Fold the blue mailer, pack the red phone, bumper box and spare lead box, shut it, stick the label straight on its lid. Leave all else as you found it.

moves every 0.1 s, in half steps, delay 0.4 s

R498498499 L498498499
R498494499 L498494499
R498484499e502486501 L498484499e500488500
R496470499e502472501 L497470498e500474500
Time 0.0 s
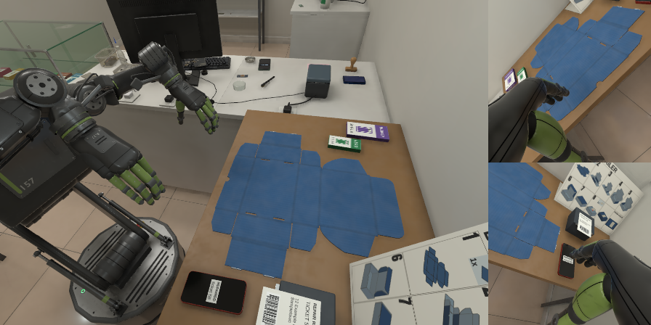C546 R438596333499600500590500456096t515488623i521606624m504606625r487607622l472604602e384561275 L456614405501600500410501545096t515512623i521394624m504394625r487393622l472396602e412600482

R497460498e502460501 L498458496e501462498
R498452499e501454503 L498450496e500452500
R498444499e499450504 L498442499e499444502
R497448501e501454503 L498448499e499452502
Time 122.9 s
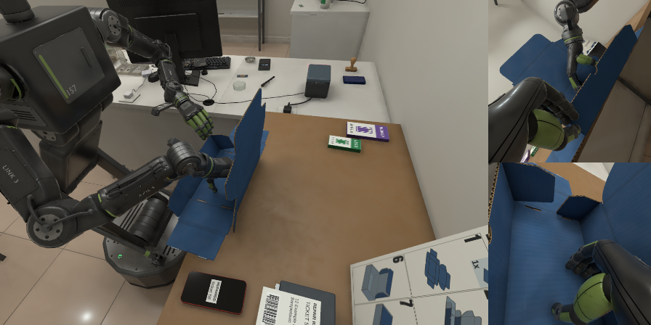C546 R476648372499600501577500564055t516512624i521582625m504582625r488582622l472585609e395611318 L456637419553574458474561574005t515463624i521443626m504443625r488442621l472440610e399605528

L529500481500500500500
L524502485
Ri501500500 L507500500
Rt499500499m502515503 L492500519t500507500i500493499m500494500r499494500l500494500
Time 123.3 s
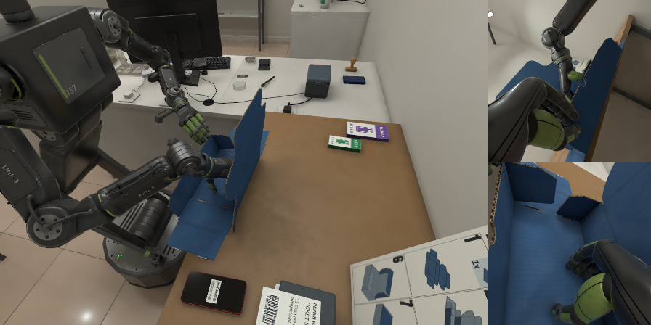C546 R476648372499600501577500564056t515511624i521582625m504583625r488582622l472585609e395611318 L455637414559565452495562578005t515463624i521443626m504443625r488442621l472440610e398609524

L493498541t500508500i500492499m500493500r499492500l500493500
Rt500501500 L500492558t500506500i500494500m500495500r500495500l500495500
Rt501501500 L505492565t500511500i500489500m500489500r500489500l501491500
Rt502502500 L504494560l500491500
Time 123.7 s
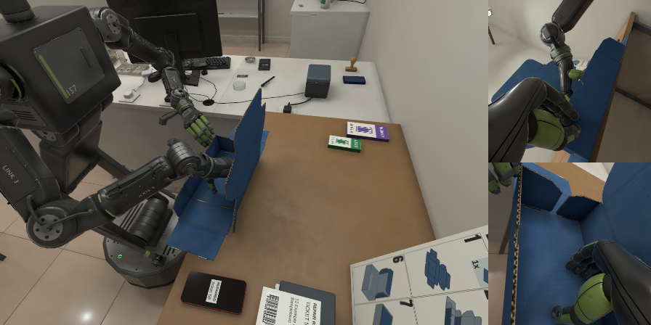C546 R476648372499600501576500564058t514509625i520582625m504582625r488582622l472585609e395611318 L459637411559565452495562578005t515463624i521443626m504443625r488443621l472440610e402610522

Rt502502500m501515503 L503496535i500494500
hold
L504500501
hold
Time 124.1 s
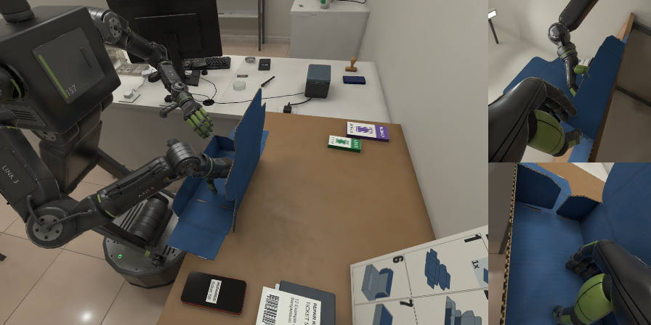C546 R476648372499600501576499564058t513510624i521582625m504583625r488582622l472585609e395611318 L458636423559565452495562578023t515472624i521434625m504434625r487434621l472432610e393605529

Rt501501501
hold
hold
Rm501514503 L507500497
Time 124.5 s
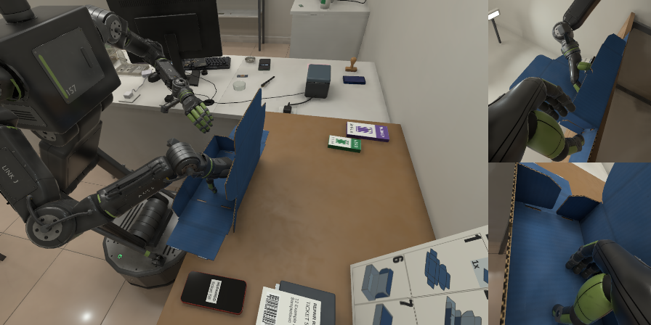C546 R476648372499600501576499564057t515511624i521582625m504583625r488582622l472585609e395611318 L458635427559565452495562578036t515479624i521428625m504427625r487427621l472425610e389604531

hold
hold
hold
L522516524t500506500i500494500m500495500r500495500l500494500
Rt502500500 L544528550i500493500m500494500r500494500l500493500
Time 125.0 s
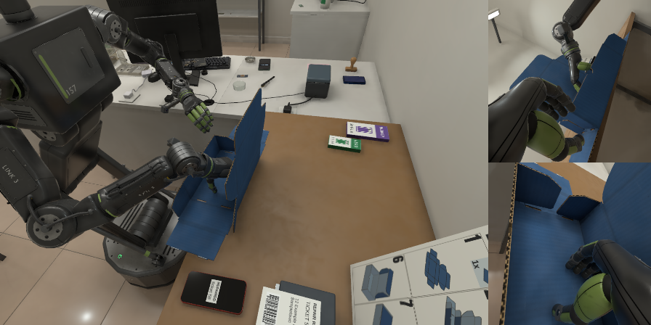C546 R476648372499600501576500565056t515511625i521582625m504583625r488582622l472585609e395611318 L458635427559565452495562578036t515479624i521428625m504427625r487427621l472425610e389604531

L552534560t500510500i500490500m500490500r500490500l500490500
L551536557t501505500i500495500m500495500r500495500l500496499
Rm500513504 L548550536t501506500i500495500m500495500r500495500l500496499e494532472
Ri499501501 L544558512e506544461
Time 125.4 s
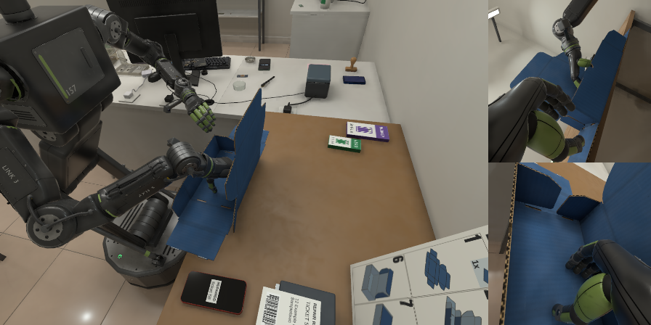C546 R476648372499600501576500565056t515511625i521582625m504583625r488582622l472585609e395611318 L461637431559565452495562578042t514482624i521425625m504424625r487424621l472422610e389604530

L552538493e531532468
Ri500501500 L559508483e549514480
Rm501514503 L547476483e548492500
Rt499500499 L527452484e538474518
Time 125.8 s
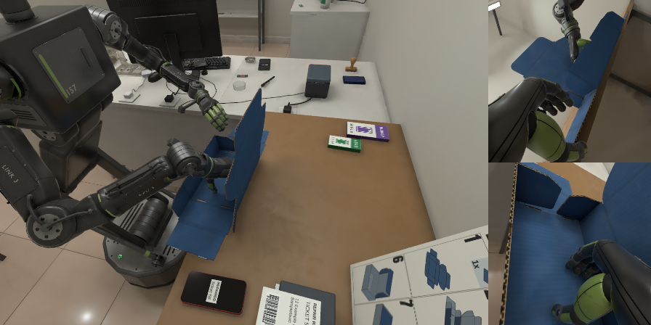C546 R476648372499600501576500565056t515511625i521582625m504583625r488582622l472585609e395610318 L471647441559565452495563578058t515490624i521417625m504417625r487416621l472414609e386608527

Rt499501500 L518434480e538460525
Rm501514503 L515424477e545452527
Rt499500500 L511424469t499499500e550448526
Rm502514503 L504428462t498498500e553446521
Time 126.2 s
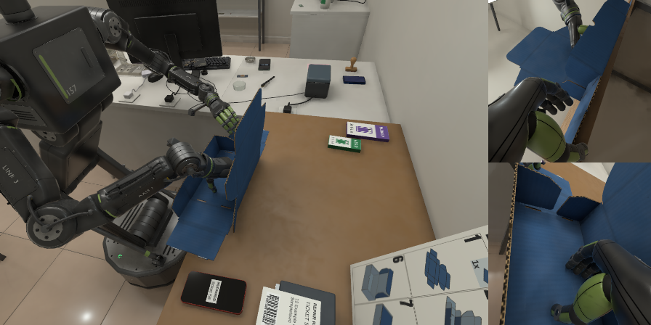C546 R476648372499600502576500565057t516511625i521583626m504582625r488582622l472585609e395611318 L481646438559565452495562578060t515491624i521416625m504416625r487415621l472413609e395612523

L496432452e558442514
L487436444t498497500e565438507
Rm502515503 L481446437e570440496
Ri500499500 L482458433t499496501e571452482
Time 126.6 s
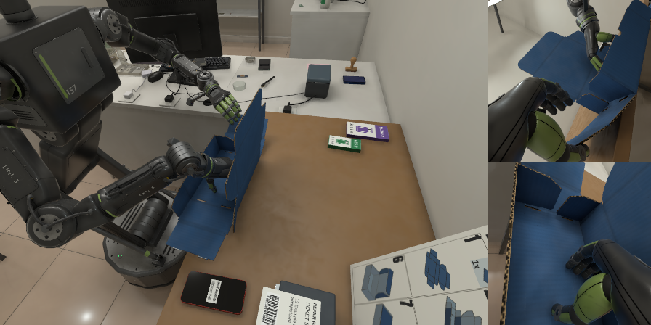C546 R476648372499600501576500565056t516511624i521583626m504582625r488582622l472585609e395611318 L483630433559565452495562578062t516493624i521416625m504416625r487415621l472413609e404602528

Rt499500500 L484468425t500496501e569472468
L487480422e565490456
L493490431e551504455
L498500441t501498500e540512457
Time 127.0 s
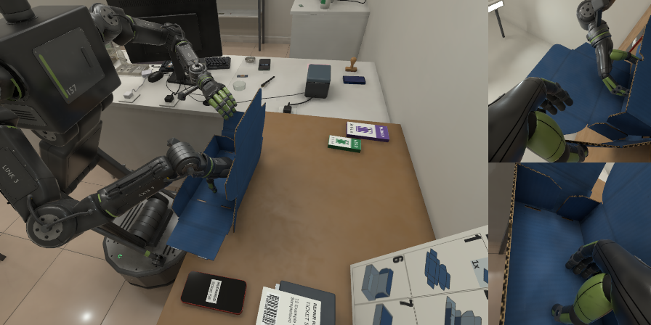C546 R476648372499600501576500564057t516511624i521583625m504582625r488582622l472585609e395611318 L480617420560565453494562578061t514492624i521416625m504415625r487415621l472413609e418589530

Rt498500500 L496512452e528520461
L490524457e516530465
L493534464t502497500e504538469
L493544471t504496500e493542474
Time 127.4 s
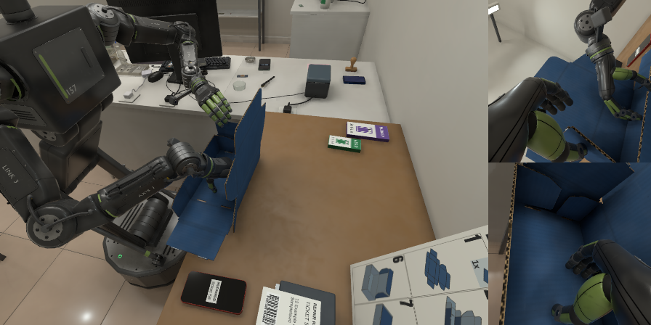C546 R476648372499600502576500564056t516511624i521583625m504582625r488582622l472585609e395611318 L477614405560565453494562578059t514490625i521416625m504415625r487415621l472413609e432585521

Rm501516503 L497552483t505497500e483544482
L501544496t505498500e481536492
Ri499499499 L507494507t505501500e498496506
L510446514t505503500e517456518
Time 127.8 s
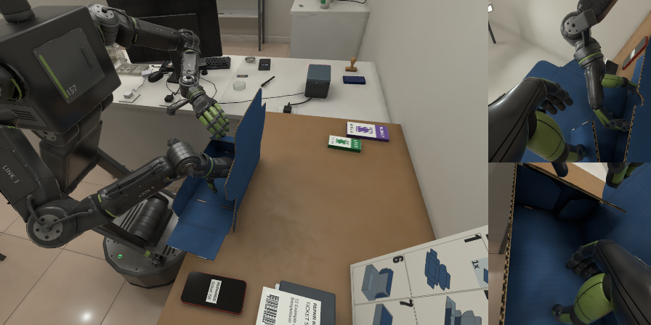C546 R476648372499600501577500564057t515511624i521583625m504582625r488582622l472585609e395611318 L476619397560565453494562578060t512491624i521416625m504415625r487415621l472413609e436591514

L510452511t504504500
Ri500501500 L505482503t502504500
Rt499500501i501501501
Lt500503500
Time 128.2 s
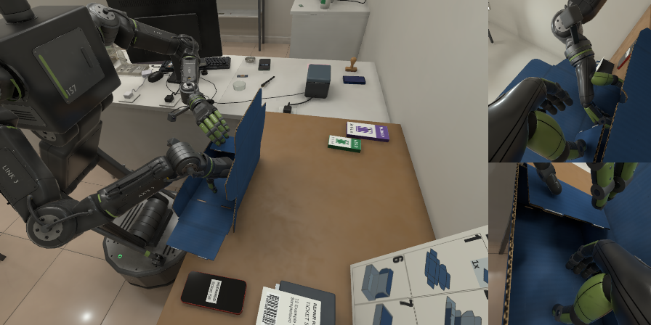C546 R476648372499600501576500564056t515511624i521582625m504583625r488582622l472585609e395611318 L476621396560565452495562578056t516487624i521416625m504415625r487415621l472413609e435595512

L506500506
L522494536t500502500
Rt499499500 L538486566t500502500
L546484580t499501500
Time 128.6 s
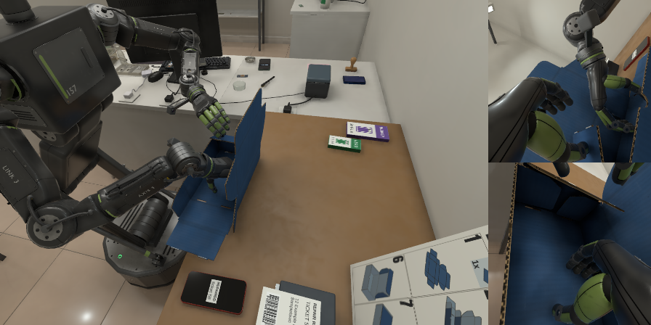C546 R476648372499600501576500564056t515512625i521583625m504583625r488582622l472585609e395611318 L476617397559565452495562578059t517490624i521416625m504415625r487415621l472413609e437590514

Rt499499499 L546486583
L545494585
Rm501515503 L542504585t499499500
L541516584
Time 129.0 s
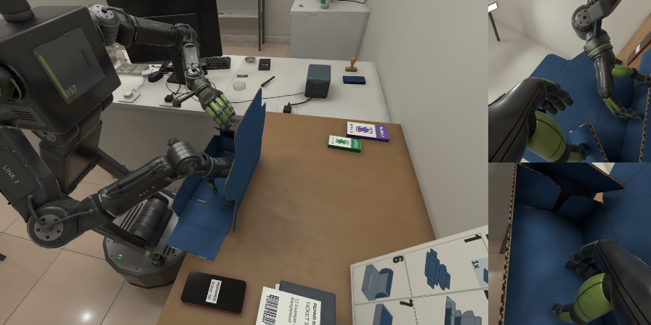C546 R476648372498600501576500565056t515512625i521582625m504583625r488582622l472585609e396611318 L481615407559565452494562578061t517492624i521416625m504415625r487415621l472413609e433587519

Rt500499500i499500500 L538524580
L538536577
L536550569t500499500
L526568551e470554483
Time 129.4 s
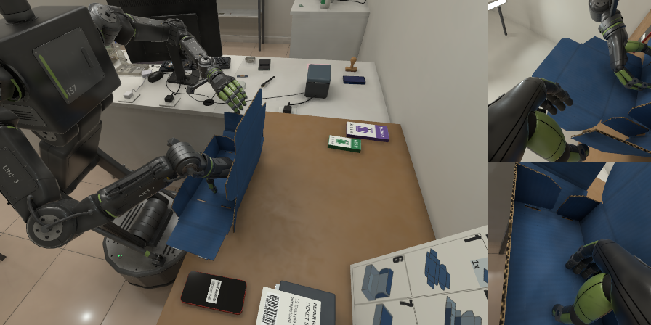C546 R476648372499600502576500564056t515511624i521582625m504583625r488582622l472585609e395611318 L490614426559565452495562578061t515492624i521416625m504415625r487415621l472413609e423584529

L516578527e476558475
L497556486e491540477
L486518448
L480492432
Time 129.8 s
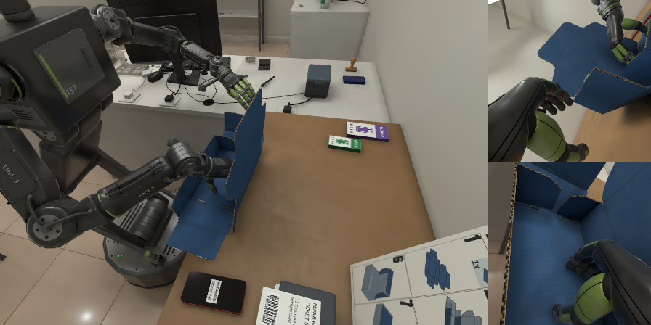C546 R476648372499600502576500565057t514511624i521582625m504583625r488582622l472585609e395611318 L497623442559565452495562578060t515491624i521416625m504415625r487415621l472413609e413591531

L479482434
Rt501500501 L482482440
Ri500499500 L484486444
Rm502515503 L485490447
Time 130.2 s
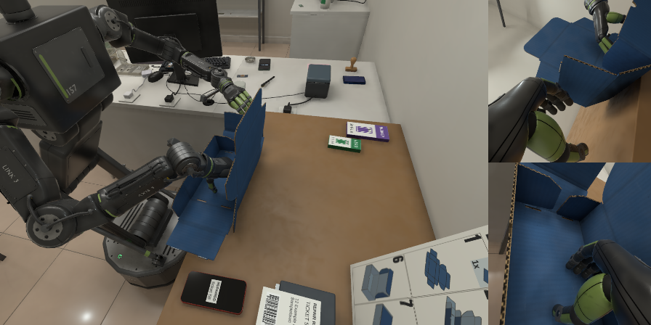C546 R476648372499600501576500565057t514511624i521582625m504583625r488582622l472585609e395611318 L496632440559565452495563578060t515491624i521416625m504415625r487415621l472413609e411600526

Ri501500500 L484492449
Rt501499500 L483500446
L485508447
L486518452
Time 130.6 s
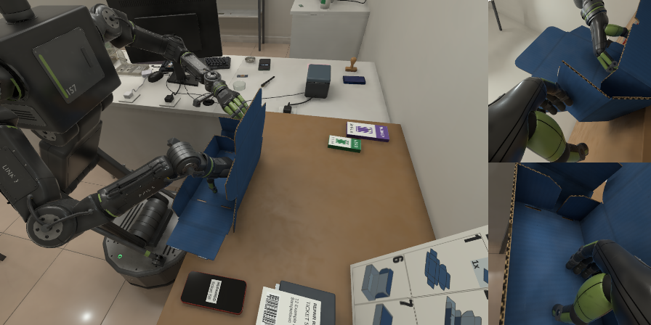C546 R476648372499600501576500565056t515511625i521582625m504583625r488582622l472585609e395611318 L491629425560565452495562578060t515491624i521416625m504415625r487415621l472413609e417599525

L488524456501502498500
Rt501499499 L493528467508504496500i501499500
L498528477517508492500i501499501
L504526486525510488500
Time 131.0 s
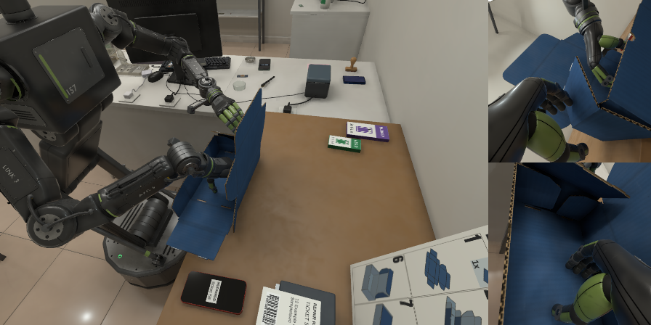C546 R476648372499600501576500565056t515511625i521582625m504583625r488582622l472585609e395610318 L487629414560565452495562578060t515491624i521416625m504415625r487415621l472413609e422599521

Ri500499500m501515504 L509524494529512485500
Rt499501501 L512520500529514485500i501503500
L514518504529514485500
Ri499500500 L516516505531514485500i501504500
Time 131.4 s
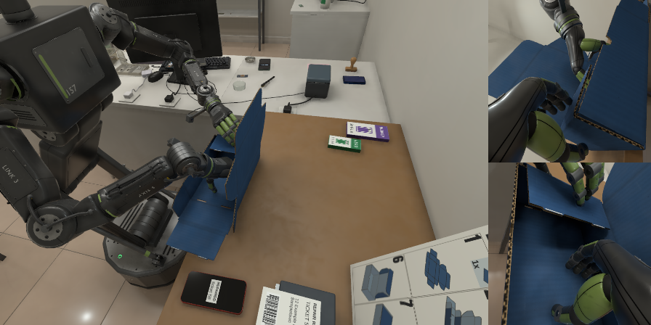C546 R476648372499600501576500564057t516511624i521583625m504583625r488582622l472585609e395611318 L486635407561566455501556583061t515491624i521413626m504415625r487415621l472413609e427600516

Rm500514503 L516512505531512485500i501504500
L517510507530512484500i501504500
L519510508530514484500
Rt499500499i501500500 L521508509531512485500
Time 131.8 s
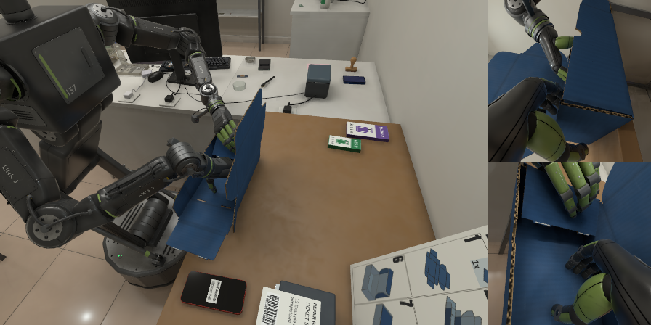C546 R476648372499600501576500564057t516511625i521582625m504583625r488582622l472585609e395611318 L488639407565567463515536592061t515491624i521414626m504415625r487415621l472413609e437589514

Rm501514503 L521504511529510485500i500504500
L517500514518506490500i499504500
Rt499501500 L512500515t500495500i499502500m500506500r500505500l501507500
L506500506502500501500i499501500m500510500
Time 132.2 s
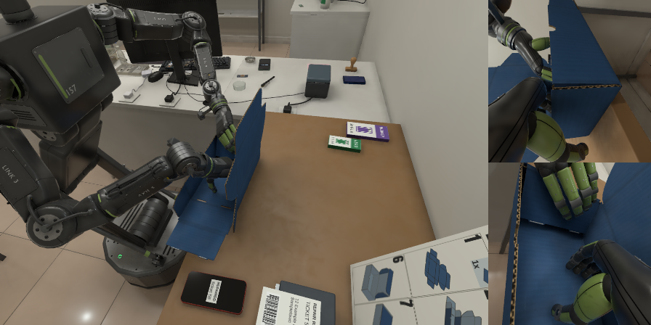C546 R476648372499600501576500565057t515511625i520582625m504583625r488582622l472585609e395611318 L491640409570565471528512595061t515491624i522415625m504415625r487415621l472413609e446575509

L502504497t500489500i499501500m500512500r500510500l500511500
L501506491t500489500i499500500m501499500r500512500l500513500
L501506491t500497500r500505500l500506500
Ri499500500 L501506491t500498500r500501500l500505500
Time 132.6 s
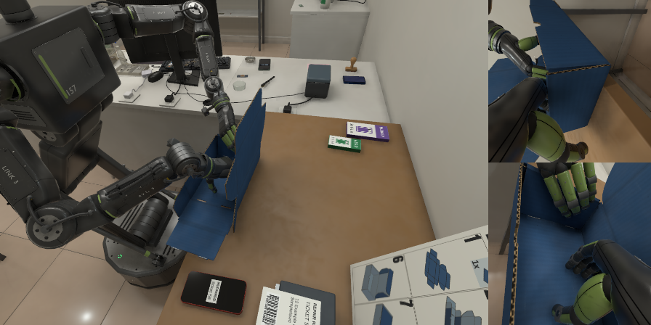C546 R476648372499600502576499565057t515511624i521582625m504583625r488582622l472585609e395611318 L493640411573564475532500595060t515490624i522413625m504417625r487416621l472415609e451566505

L498508492t500498500m500499500r501499500l500505500
hold
Lt500497500l500505500
Lt500497500l500505500
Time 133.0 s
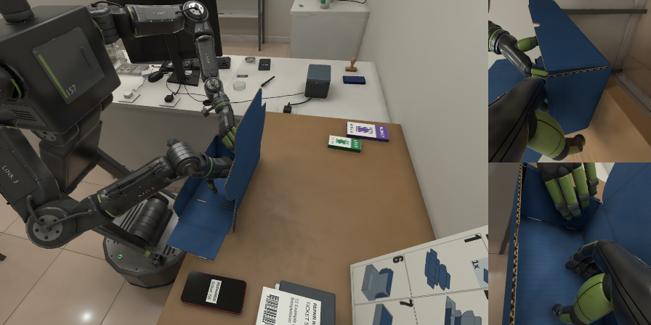C546 R476648372499600502576500565056t515511624i521582625m504583625r488582622l472585609e395611318 L493640410573564476532499595049t515480624i521412625m504418625r487427622l473429609e452566504

Lt500497500l500505500
Ri500501500 Lt500497500l500505500
Lt499497500l500505500
Rt500501501 Lt499497500l500505500
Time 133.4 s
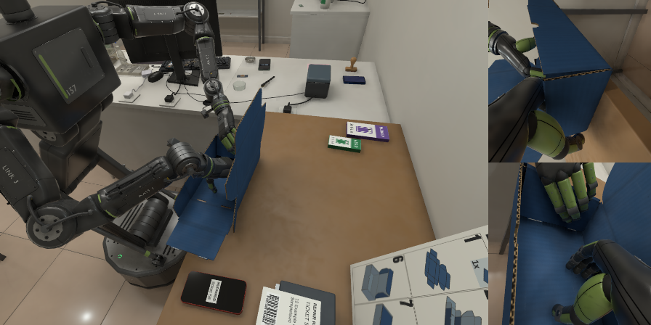C546 R476648372499600502576500565057t515511624i521582625m504583625r488582622l472585609e395611318 L493641409573564476532500595047t515477624i520412625m504417625r488426622l472435609e452566503

L503500499t500497500l500499500
Ri501500500 Lt500497500
L503498502t500497500l501498500
L502496501t500497500i501501500
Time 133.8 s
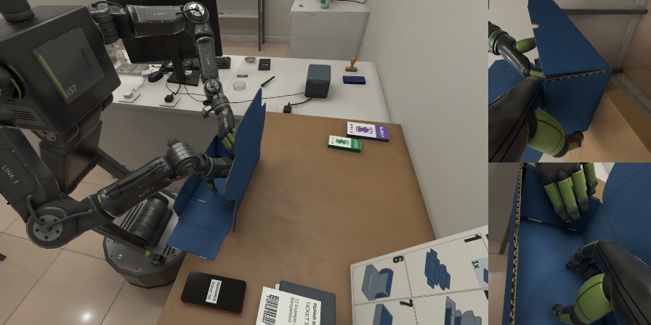C546 R476648372499600502576500565057t515511624i521583625m504583625r488582622l472585609e395611318 L493641409572564476532500595043t515473624i520412625m504417625r488426622l472441609e452566503

L503496499t500497500i500501500
Rm501513504 L503496499i500501500
L502496501t500497500
Rt500500499 L503494502t500497500
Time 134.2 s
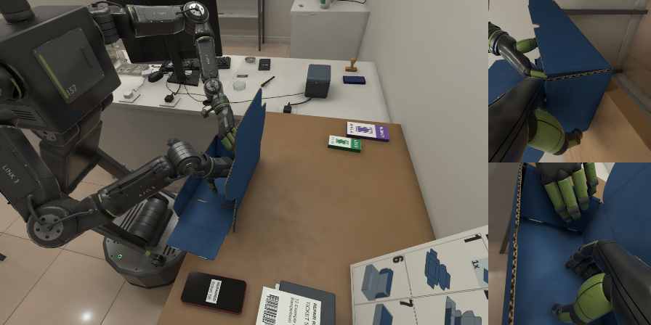C546 R476648372499600501576500565056t515511625i521583625m504583625r488582622l472585609e395610318 L493641409572565476532500595040t515469624i521411625m504417625r488426622l472440609e452566503

hold
Lt500497500
Rm501514503
Lt500497500
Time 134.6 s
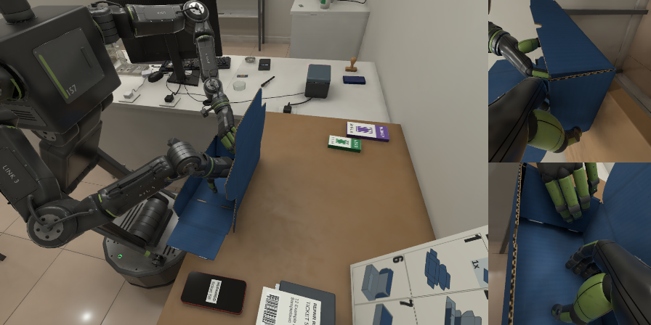C546 R476648372499600501576500565057t515511625i521583625m504582625r488582622l472585609e395610318 L493640409572565476532500595037t515466624i521410625m504417626r488426622l473440609e452565503

Lt500497500
Rm501514503
Rt500500501i499499500 Lt500497500
hold
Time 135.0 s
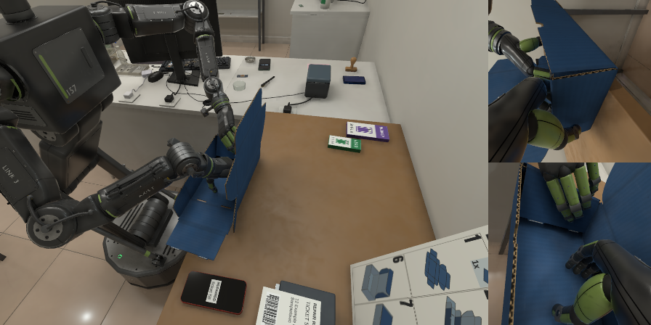C546 R476648372499600502576499565056t515511624i521583625m504582625r488582622l472585609e395611318 L493639409572565476532500595034t515463624i521410625m504417626r488426622l473440609e452565503

Lt499497500
Rt500499500 Lt500497499i500505501m500502500r500495500l500481500
Rm500514504 Lt501487494i500511500m500506499l500479500
L502502504t502484493i500513500m500506499
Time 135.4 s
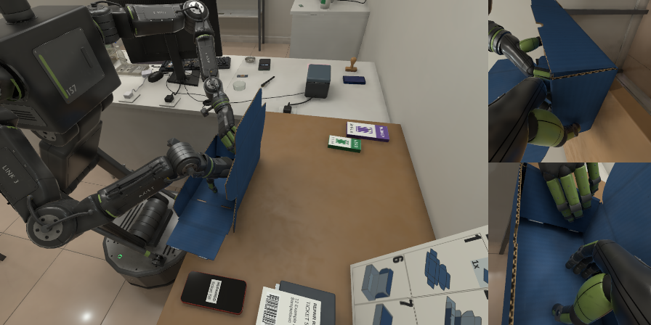C546 R476648372499600502576500565056t515512624i521583625m504583625r488582622l472585609e395611318 L493639409572565476532500595031t516460624i521410625m504417626r488426622l473440609e452565503

L504504508t501488495i500508500m500504499l500495499
L502506508t500498499i500499500m500499500r500501500l500503500
L502508508t500509503i500501500m500500501r500503500l500503500
Ri501501500 Lt501506502i500504500m500502500
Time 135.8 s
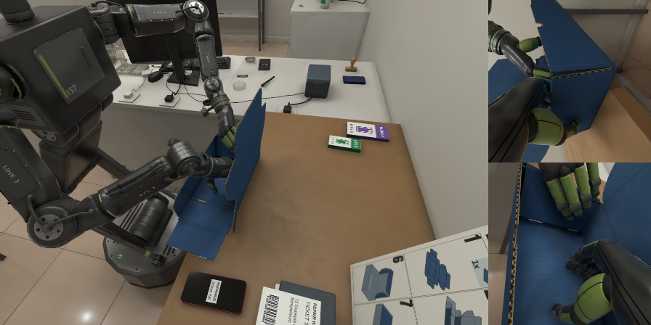C546 R476648372499600501576500565056t515511625i521582625m504582625r488582622l472585609e395610318 L493639409573564476532500595023t516455623i521414625m504420625r488422622l472422610e452565503

Rm501515503 L501506498t501498499i500508500m500504500
L499504494t502484493i500513499m500507499
Rm501515503 L500504493t503479489i500515498m500508498
Rt500499500 L498504492t503478488i500516498m501508498
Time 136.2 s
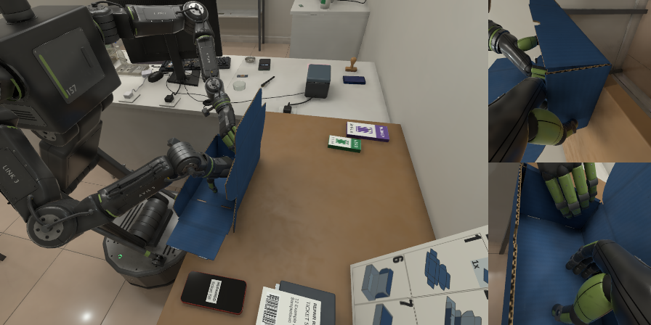C546 R476648372499600502576500565056t515511624i521582625m504582625r488582622l472585609e395611318 L494640411572564475532500595024t515456623i521415625m504419626r488423622l472422609e451566505

L497504491t504473483i500519497m501508498
Rt500499500 L497504491i500518497
Ri499500500 L497504491t504471483i500518497m500508498r500501500l500501500
hold
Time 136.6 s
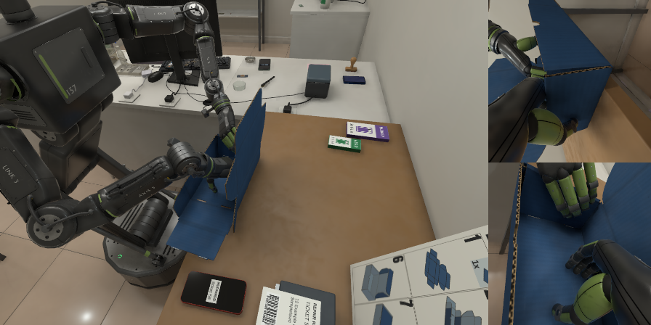C546 R476648372499600501576500565056t515512624i521582625m504582625r488582622l472585609e395611318 L494641410573564476532500595015t516453622i520420625m504424625r488424622l472422609e452566504

Rm501516503
hold
hold
hold
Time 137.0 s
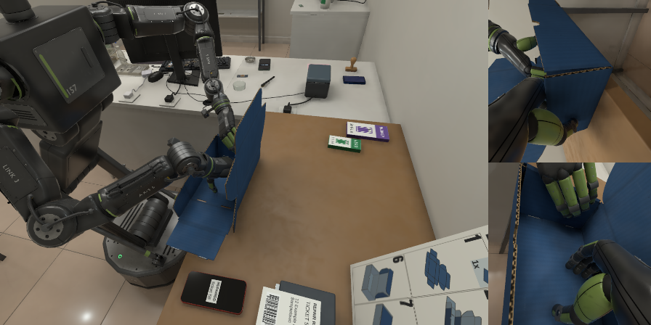C546 R476648372499600501576500565056t515511624i521582625m504582625r488582622l472585609e395611318 L494641410573564476531500595015t516453622i520421625m504425625r488424622l472423609e452566503

hold
L498502492
L497500493
L497496493
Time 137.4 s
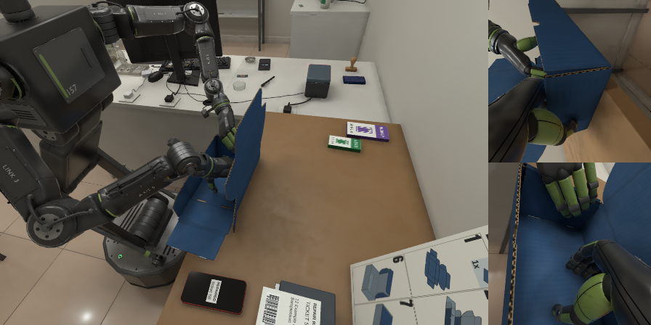C546 R476648372499600501576500565056t515511624i521582625m504582625r488582622l472585609e395611318 L493641409573564476531500595015t516453622i520422625m504425625r488425622l472423609e452566503

L497494493
L497492493
Ri501500500 L497490493
hold
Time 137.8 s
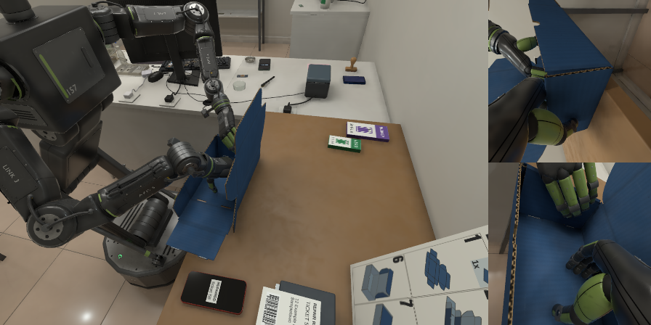C546 R476648372499600501576500565056t515511624i521582625m504582625r488582622l472585609e395611318 L493641409573564476531500595014t516453622i520421625m504425625r488425622l472423609e452566503

hold
hold
Rt500499500
Ri500500501 Lt502471482i500517496m500508498r500502500l500501500
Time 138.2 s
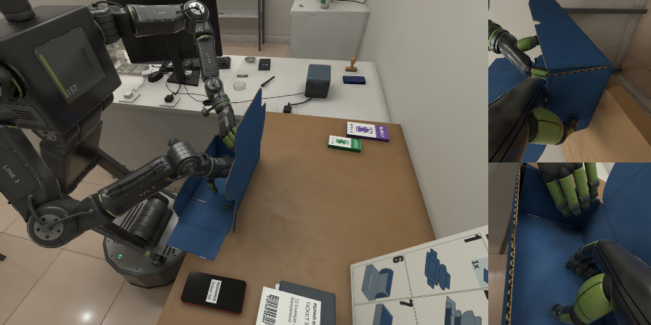C546 R476648372499600501576500565056t515511624i521582625m504582625r488582622l472585609e395611318 L494640410572565476531500595013t517452622i521422625m504425625r488425622l472423609e452565503

hold
Rm500517503
L496498492
L496504492
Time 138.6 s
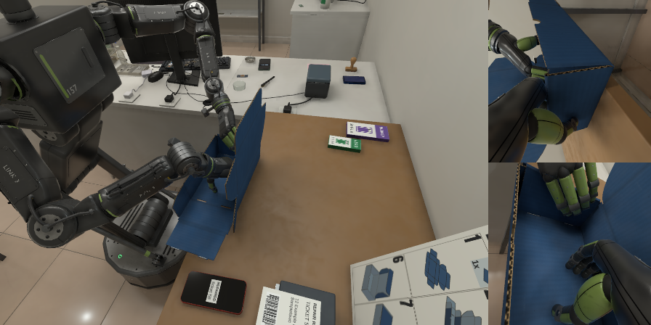C546 R476648372499600501576500565056t515511624i521582625m504582625r488582622l472585609e395611318 L494640410572565476531499595012t517451622i521423625m504426624r488425622l472423609e452565503

Ri500501500 L496508492
Rt501500500 L496514492
L496518492
L496522492
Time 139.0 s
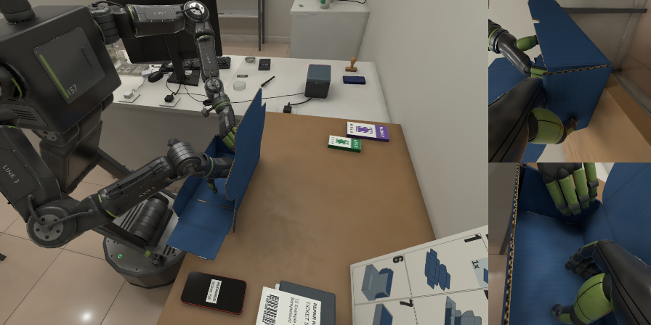C546 R476648372499600502576500565056t515511624i521582626m504582625r488582622l472585609e395611318 L494640410573564476531499595009t517450621i521425625m504427624r488427622l472424609e452565503

L496528492
Rm501516503 L496532492
Ri500499500 L496534492
Rt500500501
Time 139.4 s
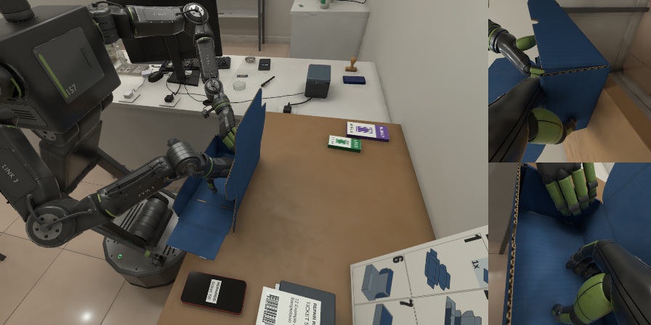C546 R476648372499600502576500565057t515511624i521583626m504583625r488582622l472585609e395611318 L494641410573564476531500595009t515450621i521426624m503427624r488427622l472424609e451567504

Ri501498500m502515503 L497536493
hold
Rt500499500
hold
